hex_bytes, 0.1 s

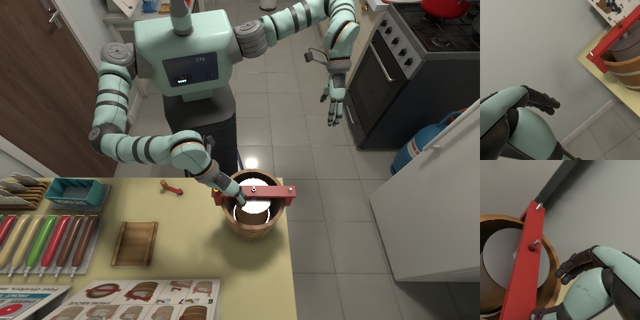R -35 596 256, 0 100 0, 86 0 -51, 48, tips 18 9 105, 18 69 105, 4 70 106. L 259 513 501, 0 100 -1, -8 1 100, 81, tips 13 10 103, 18 -89 104, 3 -90 105. Base. Camera 1608, -1 84 54, 100 2 0

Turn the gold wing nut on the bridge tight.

7F98027FC8008008007277F08057FF800800800800800800800800800800800800000800800800800800800800800800800800800
